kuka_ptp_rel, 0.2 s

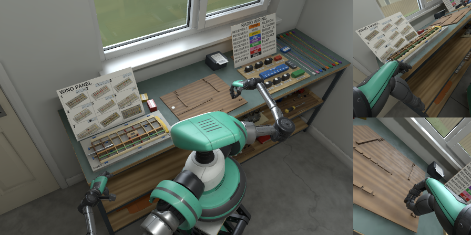R joints 110 141 -95 101 95 -56 -20, 199 -689 927, 6 -1 -100, 92 -39 6, 7, tips 16 35 124, 24 57 125, 7 56 126, -10 42 57, -22 42 52. L joints 53 85 -63 118 124 -36 -43, 423 205 873, -4 -35 -93, -62 74 -26, 96, tips 15 12 123, 21 -106 124, 4 -106 125, -13 -107 122, -28 -104 102. Torso joints 222. Base. Camera -158 571 2106, 35 -57 -75, -83 -56 4

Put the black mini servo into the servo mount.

R: PTP_REL {A1 -0.23, A2 0.03, A3 1.67, A4 2.97, A5 -1.49, A6 -1.18, A7 3.62}
R: GRIP(0.0)
L: PTP_REL {A1 0.04, A2 0.06, A3 0.05, A4 0.01, A5 0.10, A6 -0.05, A7 -0.04}
